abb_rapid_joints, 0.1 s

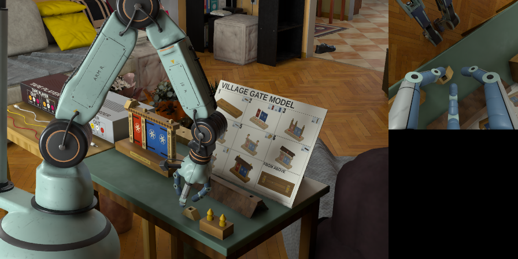R joints 51 19 133 35 43 -101, 205 -190 55, 6 35 -94, 94 29 16, 35, tips 0 -26 146, 22 13 146, -22 13 146. Torso joints 210. Base. Camera -877 -978 812, 76 53 -38, 57 -82 -1
MoveAbsJ [51.5,18.9,132.7,35.1,42.6,-100.7], vmax, fine, tool0;
g_MoveTo 35.3;
Set_thumb [0.0,-25.5,146.4];
Set_index [22.2,13.0,146.4];
Set_middle [-22.1,13.1,146.5];
Set_torso [210.3];
Set_base [0.0,0.0,0.0];

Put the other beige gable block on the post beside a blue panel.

MoveAbsJ [51.4,19.0,132.5,34.8,42.7,-100.4], vmax, fine, tool0;
g_MoveTo 35.6;
Set_thumb [0.0,-26.2,146.3];
Set_index [22.3,13.1,146.4];
Set_middle [-22.1,13.2,146.4];
Set_base [-0.1,0.0,0.0];
